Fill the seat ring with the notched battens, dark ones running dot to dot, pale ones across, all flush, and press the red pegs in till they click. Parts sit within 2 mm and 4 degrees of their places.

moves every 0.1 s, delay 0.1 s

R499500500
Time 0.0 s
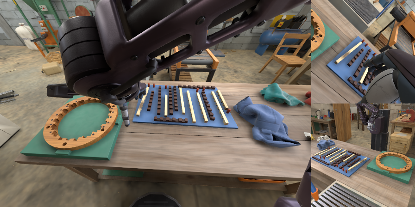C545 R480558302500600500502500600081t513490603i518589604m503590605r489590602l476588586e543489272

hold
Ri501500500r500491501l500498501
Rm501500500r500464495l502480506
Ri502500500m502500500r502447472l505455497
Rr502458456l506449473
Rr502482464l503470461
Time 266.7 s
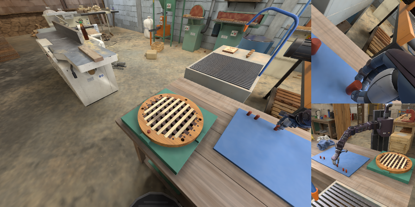C545 R661623329500600500570500571009t512528604i520551605m505546604r491534555l482533550e611562256

R498484500t501507499i499495499m500499500
R499482500t501504499r500500498l501500498
R499485499t502504499i499493498r500500498l500500498
R499488499t502506498r500500498
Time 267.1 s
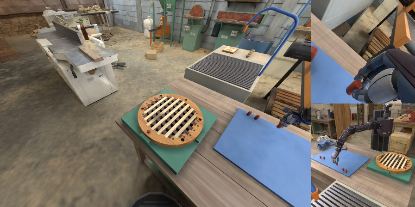C545 R661617329500600500570500571007t512529604i520551606m505545604r492534552l482533547e611560255

Rt502507498r500500498l500500498
Rt502505498i499495498r500500498l501501498
Rt502504499m500501500r500501498
Rr500501499l500501500
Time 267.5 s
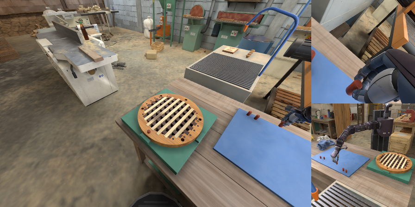C545 R661616329500600500570500571007t512528604i520551605m505545604r492534550l483533545e612559255

Rr500501500
R495497502i499496499r500501500
R490495506
R482493513501500500500
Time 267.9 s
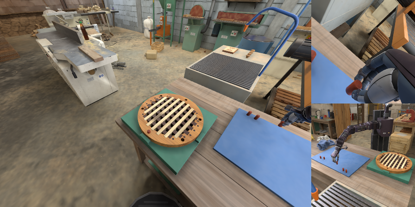C545 R659615330500600500570500571008t512528604i520551606m505546604r492535550l482534545e611559255

R474494520
R465496526501500500500
R458497530501500500500
R453496532502500501500e494497517
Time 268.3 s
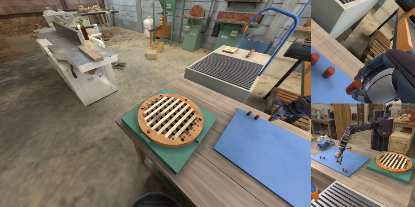C545 R647613340500600501570499571008t512528604i520551606m505546604r492535550l482534545e610559258

R451496531e492496518
R450496530502499500500t502506499i499494499m500499500e492496521
R449496529502499500500t502504499i499495498e490498520
R449496527t502505499i499494498
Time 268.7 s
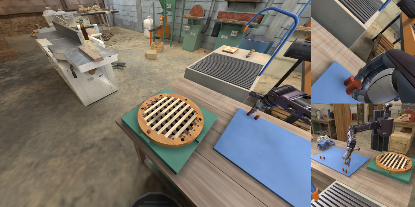C545 R628611352499600504570498571008t512528605i520551606m505546604r492535550l482534545e607557266

R447496525502500501500
R447496523502500501500i499495499
R446496522502500501500m500501500
R445496520502500500500
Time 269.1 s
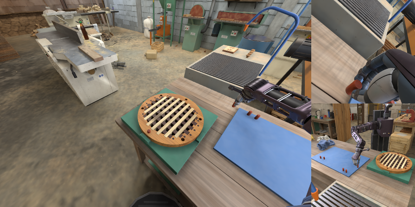C545 R608610362498600506570497571008t513528605i520551606m505545604r492535550l482534545e602557275

R445496519502500500500
R444496517e480497525
R444497515502500501500
R443496514
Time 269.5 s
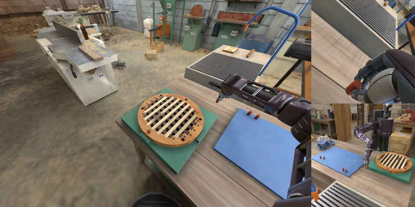C545 R587609369498600509570495571008t513528605i520551606m505546604r492535550l482534545e595557285

R442496512502499501500
R442496511e473495524
R443497509502500500500
R446497508
